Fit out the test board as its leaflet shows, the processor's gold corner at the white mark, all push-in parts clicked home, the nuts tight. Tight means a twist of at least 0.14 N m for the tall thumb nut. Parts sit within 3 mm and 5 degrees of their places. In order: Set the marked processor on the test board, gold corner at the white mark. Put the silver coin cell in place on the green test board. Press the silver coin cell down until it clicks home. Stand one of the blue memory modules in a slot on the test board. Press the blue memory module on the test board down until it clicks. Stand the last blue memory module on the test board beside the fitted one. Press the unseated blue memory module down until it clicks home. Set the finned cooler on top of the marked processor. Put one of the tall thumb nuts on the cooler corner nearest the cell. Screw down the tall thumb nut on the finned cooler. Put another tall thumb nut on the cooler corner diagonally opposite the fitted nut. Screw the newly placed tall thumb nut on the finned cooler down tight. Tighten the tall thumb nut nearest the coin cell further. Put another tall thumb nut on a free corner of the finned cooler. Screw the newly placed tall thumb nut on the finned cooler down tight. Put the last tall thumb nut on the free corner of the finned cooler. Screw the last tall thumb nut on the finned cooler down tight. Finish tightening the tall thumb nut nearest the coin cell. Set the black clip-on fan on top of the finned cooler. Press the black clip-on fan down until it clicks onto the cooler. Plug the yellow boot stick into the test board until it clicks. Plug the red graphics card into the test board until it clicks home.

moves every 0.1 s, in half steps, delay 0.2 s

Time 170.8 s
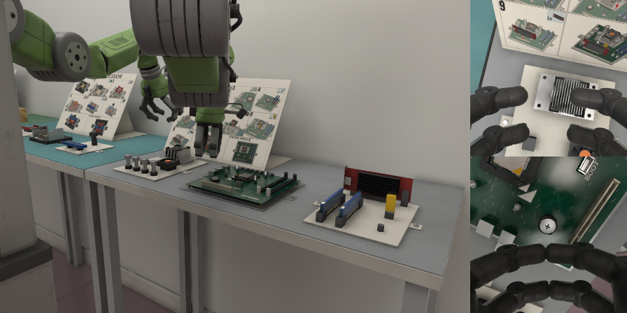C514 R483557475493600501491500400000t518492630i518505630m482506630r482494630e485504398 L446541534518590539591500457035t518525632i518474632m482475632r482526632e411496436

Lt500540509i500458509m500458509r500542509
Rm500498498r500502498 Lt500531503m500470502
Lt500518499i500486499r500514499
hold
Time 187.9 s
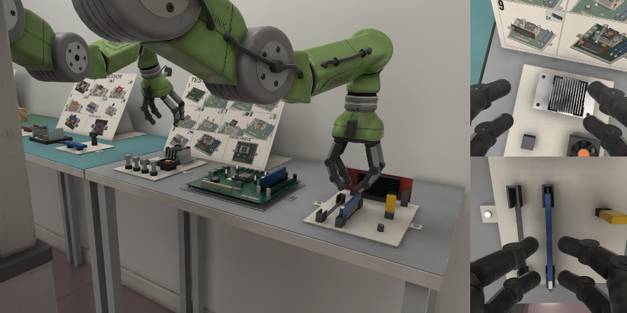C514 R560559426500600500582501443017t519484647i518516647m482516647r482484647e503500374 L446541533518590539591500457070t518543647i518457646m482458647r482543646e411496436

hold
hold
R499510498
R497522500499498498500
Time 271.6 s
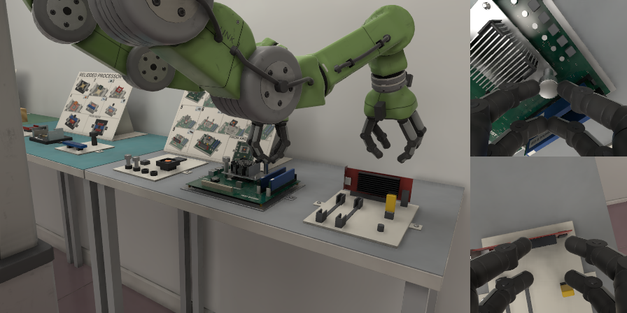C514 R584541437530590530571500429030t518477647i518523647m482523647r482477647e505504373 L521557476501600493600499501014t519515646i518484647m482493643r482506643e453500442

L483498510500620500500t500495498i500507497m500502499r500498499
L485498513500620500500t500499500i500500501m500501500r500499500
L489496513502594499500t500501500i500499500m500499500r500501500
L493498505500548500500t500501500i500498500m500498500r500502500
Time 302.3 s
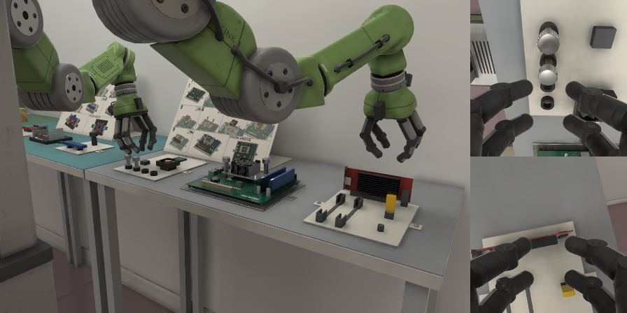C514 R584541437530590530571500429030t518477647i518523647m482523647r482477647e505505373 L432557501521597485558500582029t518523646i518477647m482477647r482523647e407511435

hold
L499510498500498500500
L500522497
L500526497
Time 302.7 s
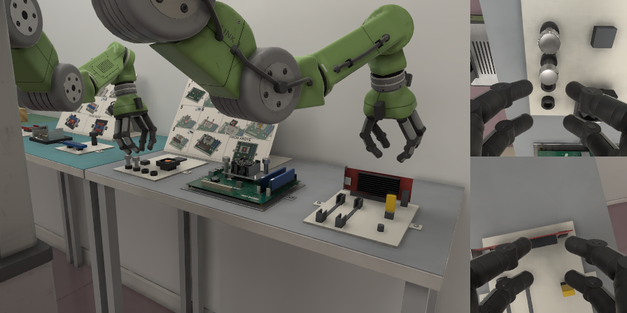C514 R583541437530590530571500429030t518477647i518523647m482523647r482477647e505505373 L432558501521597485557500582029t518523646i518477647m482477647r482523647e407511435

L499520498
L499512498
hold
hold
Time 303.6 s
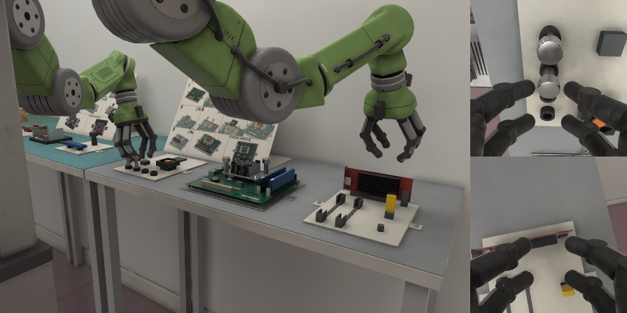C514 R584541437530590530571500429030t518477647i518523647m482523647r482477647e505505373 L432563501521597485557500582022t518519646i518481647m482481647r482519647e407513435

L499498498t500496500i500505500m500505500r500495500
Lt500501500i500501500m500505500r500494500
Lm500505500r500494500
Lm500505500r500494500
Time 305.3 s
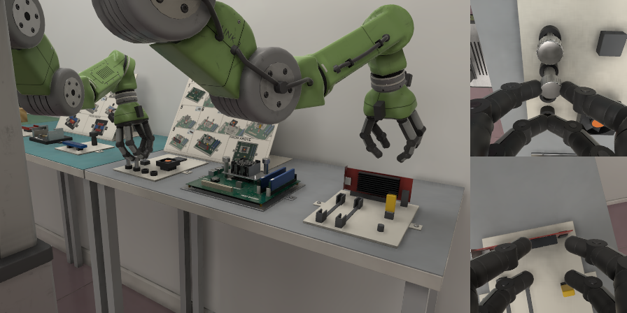C514 R584541437530590530571500429030t518477647i518523647m482523647r482477647e505505373 L432562501521597485557500582014t518517646i518487646m482494646r482504645e407513435

L527434496500472500500
L551454493500442500500e508500487
L575480491500414500500
L586494490500402500500
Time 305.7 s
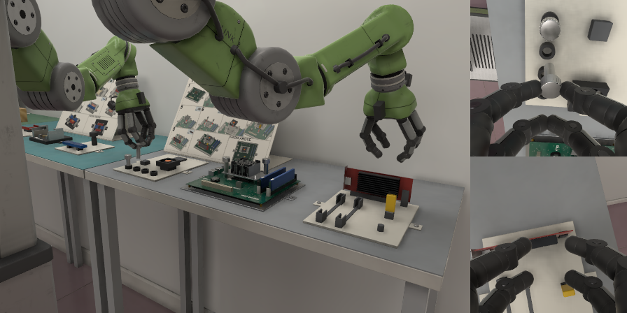C514 R583541437530590530571500429030t518477647i518523647m482523647r482477647e505505373 L436550501523597489544500590014t518517646i518487646m482494646r482504645e408510434

L590496492499398498500
L592500491499396498500
L593500490499394498500
L598498489500392497500
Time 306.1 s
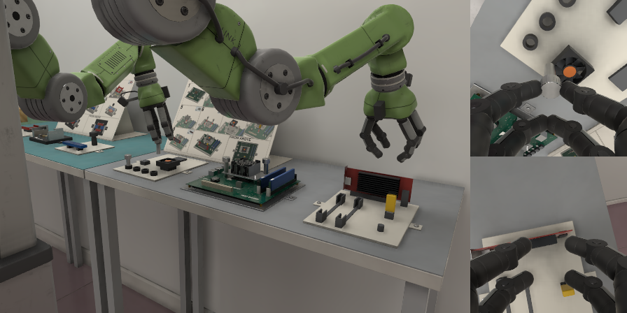C514 R584541437530590530571500429030t518477647i518523647m482523647r482477647e505505373 L455549500524597507474500596014t518517646i518487646m482494646r482504645e411517429

L601498490500390497500
L599498491500388497500
L600498493500386497500
L599498491499390498500
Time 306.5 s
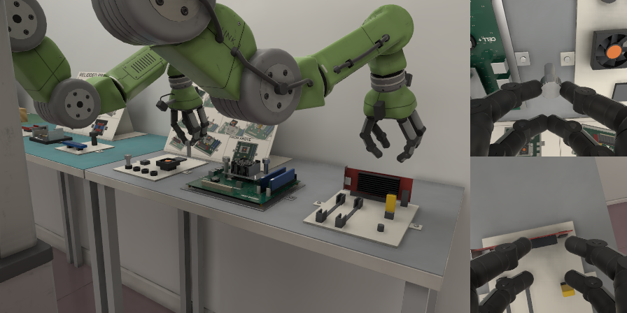C514 R584541437530590530571500429030t518477647i518523647m482523647r482477647e505505373 L476549498512597523413499548014t518517646i518487646m482494646r482504645e422517432

L593498493499394498500
L573506495502416499500
L539520497502454499500
L510522497500482497500
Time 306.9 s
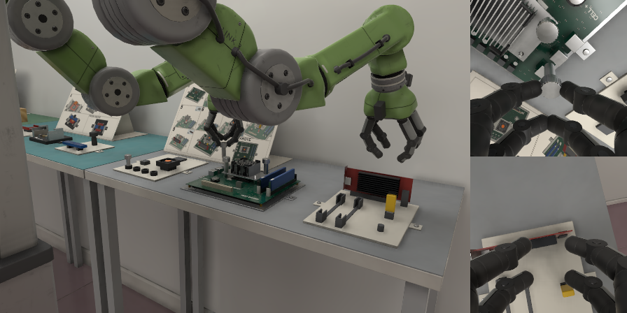C514 R584541437530590530571500429030t518477647i518523647m482523647r482477647e505505373 L497549497492597525404499471014t518517646i518487646m482494646r482504645e442509440

L498512497
hold
hold
hold
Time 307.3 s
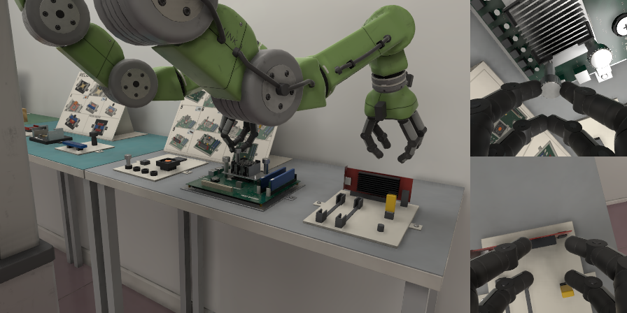C514 R584541437530590530571500429030t518477647i518523647m482523647r482477647e505505373 L500553497489596524409500458014t518517646i518487646m482494646r482504645e444509440

hold
hold
L498498501
hold
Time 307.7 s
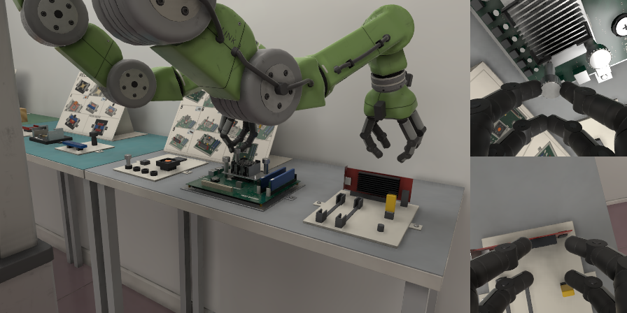C514 R584541437530591530571500429030t518477647i518523647m482523647r482477647e505505373 L500553497489597524409500459014t518517646i518487646m482494646r482504645e443509440

hold
hold
L497510500
L496520501
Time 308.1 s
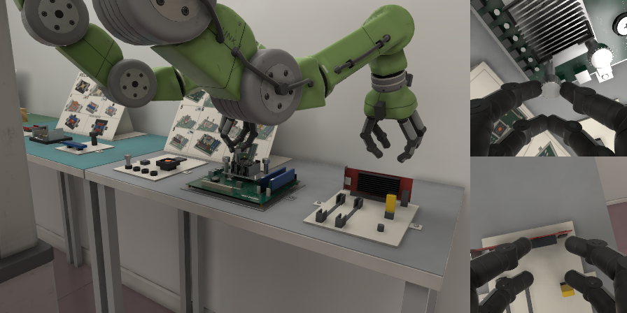C514 R584541437530590530571500429030t518477647i518523647m482523647r482477647e505505373 L500553497489597524409500459014t518517646i518487646m482494646r482504645e444508440

L497514500
hold
L496500498
hold
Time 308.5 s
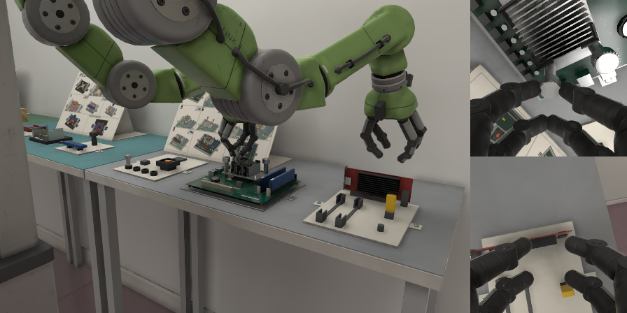C514 R584541437530590530571500429030t518477647i518523647m482523647r482477647e505505373 L500556497489597524409500459014t518516646i518486646m482494646r482504645e443509440

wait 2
L502498499500550500500t501481491i500530485m500527483r500473483
L506496501500600500500t501480490i500531484m500528482r500471482
L509496499500620500500i500531483m500529482
L509496496500622500500
L508496494500622500500
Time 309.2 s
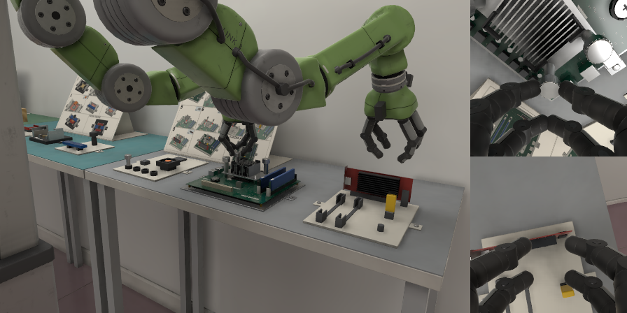C514 R584542437530591530571500429030t518477647i518523647m482523647r482477647e505505373 L502556498498597526400500493013t519515645i518486646m482494645r482504645e440511439

L506496491499622498500
L505496489499620498500
L502496489502620499500
L499496488502622499500
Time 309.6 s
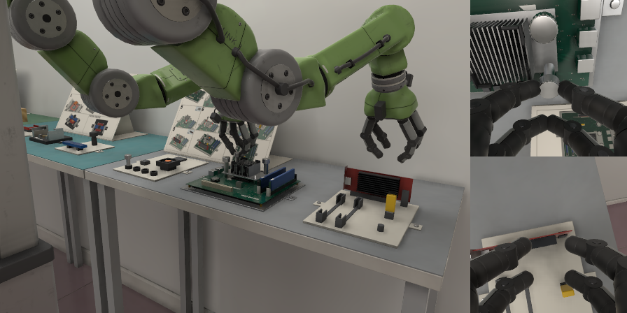C514 R584541437530591530571500429030t518477647i518523647m482523647r482477647e505505373 L505556496521597515441500580013t519515645i518486647m482494645r482504645e433513439

L496496488500622500500
L494496487500622500500
L492496489500622500500
L489496491500620500500
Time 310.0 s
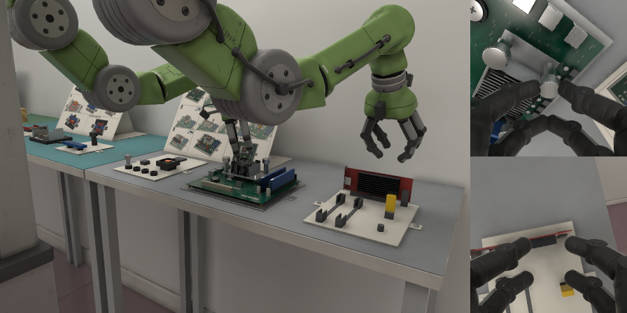C514 R584541437530590530571500429030t518477647i518523647m482523647r482477647e505505373 L506556492525597493526500597013t519515645i518486646m482494645r482504645e436509445

L487496492500620500500t499481491i501533482r500471481
L485496496502622499500
L484496499502622499500
L486496500500620500500
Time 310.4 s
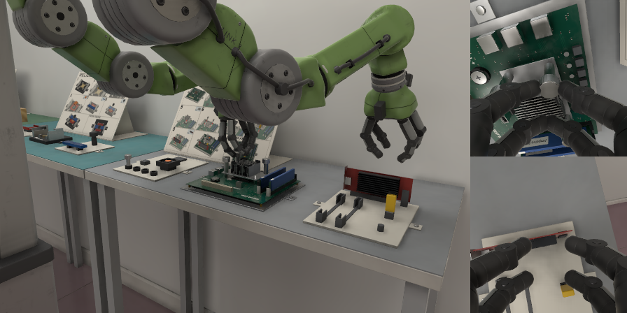C514 R584541437530590530571500429030t518477647i518523647m482523647r482477647e505505373 L503556490511597476591500541013t519515645i518486646m482494645r482504645e442501451

L485496503501620502500t500485493i501525488m500522487r500478487
L487496506503620500500t500495498i500509497m500508496r500492496
L489496505502604499500t500501500i500499500m500499500r500501500
L497494502500524500500t500501500i500499500m500499500r500501500
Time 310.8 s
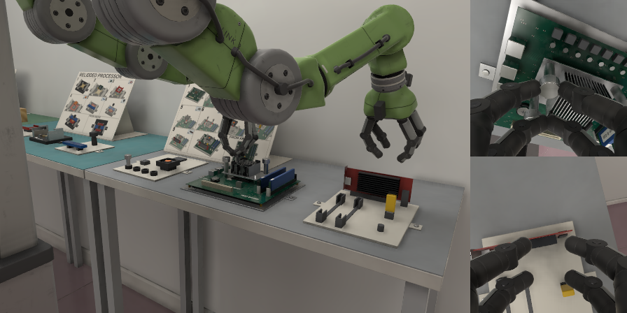C514 R584541437530590530571500429030t518477647i518523647m482523647r482477647e505505373 L500556490488597477589500455013t518515645i518486647m482494645r482504645e449492453

L505494497500434500500t500502500i500499500m500499500r500501500
L509494496500388500500t500502500i500499500m500498500r500502500
L509496496500378500500t500506500i500496499m500493500r500507500
L508496497500380500500t500505501i500495499m500489500r500513500
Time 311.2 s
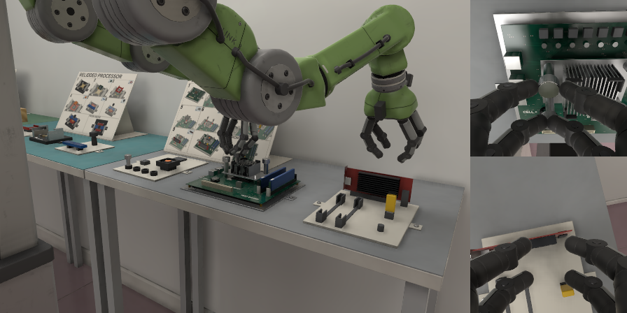C514 R584541437530590530571500429030t518477647i518523647m482523647r482477647e505505373 L500556490489597477590500457018t518517645i518483647m482492646r482507646e448494454

L509498499500380500500t500503500i500496499m500489500
L510498503500380500500t500499501i500499500r500509501
L507498507499378498500
L506500508499378498500
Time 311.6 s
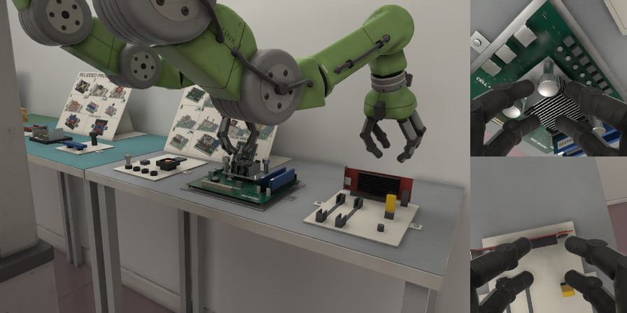C514 R584541437530590530571500429030t518477647i518523647m482523647r482477647e505505373 L504555490511597477590500544028t518522646i518478646m482482646r482518646e440503450

L504500509500378500500m500499501r500501500
L501498512500380500500
L499498513500380500500
L496500512500378500500
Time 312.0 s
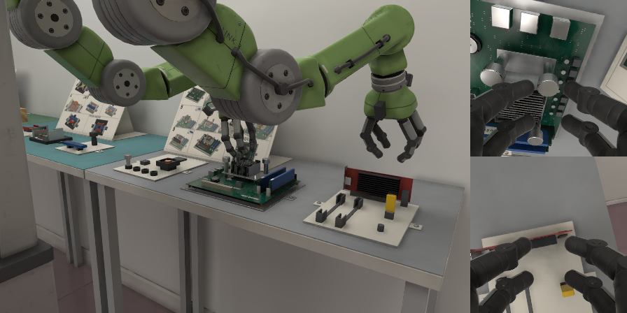C514 R584541437530590530571500429030t518477647i518523647m482523647r482477647e505505373 L506555493525597495522500597026t518521647i518479647m482479646r482521647e434511443

L493500510499378498500
L490498510499380498500
L489500508500380500500t500497500i500503500m500504500r500497500
L486500505500378500500t500495500i500505500m500506500r500495500
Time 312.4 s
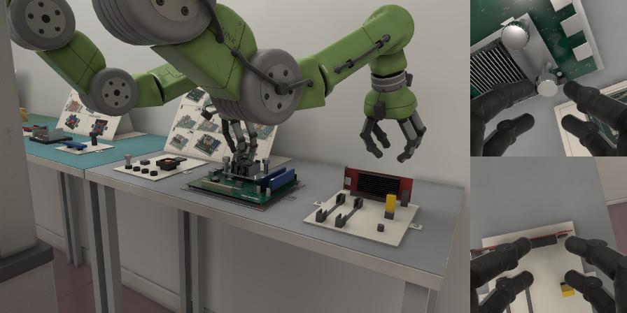C514 R584541437530590530571500429030t518477647i518523647m482523647r482477647e505505373 L505555496522597514447500585026t518521647i518479647m482479647r482521647e433513439

L487502502500378500500t500495500r500495500
L484502499500380500500t500496500i500505500m500504500r500495500
L486502498500388500500t500495498i500508497m500508497r500493497
L490500497500428500500t500487494i500519492m500519491r500482492
